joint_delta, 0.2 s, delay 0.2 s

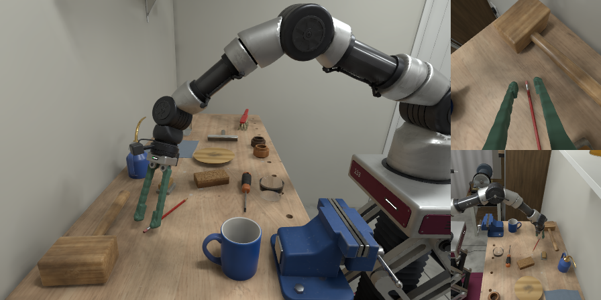R joints -7 61 -10 68 46 45 90, 748 119 36, 21 38 -90, 88 -48 0, 36. Torso joints 271. Camera 563 606 413, 0 -93 -37, -100 -1 2

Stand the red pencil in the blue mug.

R503506504502502494493500
